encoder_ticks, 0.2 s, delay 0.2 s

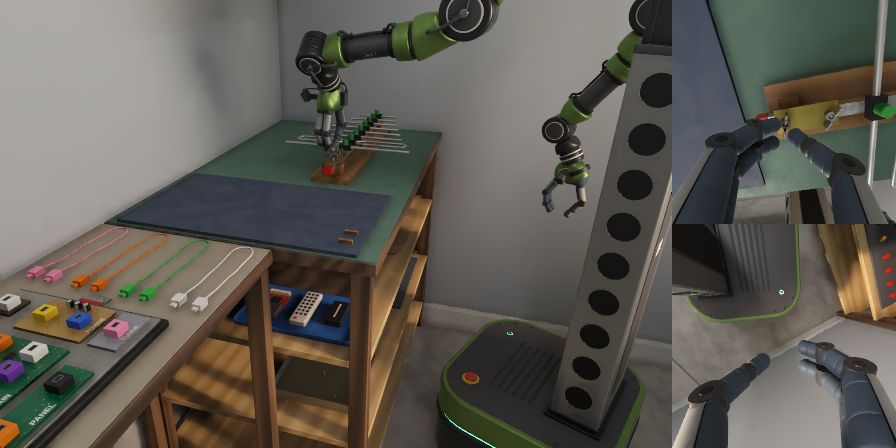R joints 0 -22 58 0 -69 0, 103 -221 674, 12 0 -99, 99 0 12, 30, tips 0 -24 146, 12 23 147, -12 23 147. L joints 17 15 66 39 -89 77, 534 287 897, 0 0 -100, 13 -99 0, 7, tips 0 13 146, 12 -12 146, -12 -12 147. Torso joints 824. Base. Camera -285 1235 1260, 59 -69 -42, -76 -65 0
2051,1800,2703,2045,1266,2044,30,0,-24,146,12,23,147,-12,23,147,2241,2218,2797,2492,1034,2922,7,0,13,146,12,-12,146,-12,-12,147,824,0,0,2048

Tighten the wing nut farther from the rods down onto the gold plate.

2051,1800,2703,2045,1266,2044,30,0,-24,146,12,23,147,-12,23,147,2243,2212,2800,2499,1056,2940,7,0,13,146,12,-11,146,-12,-12,147,823,0,0,2048
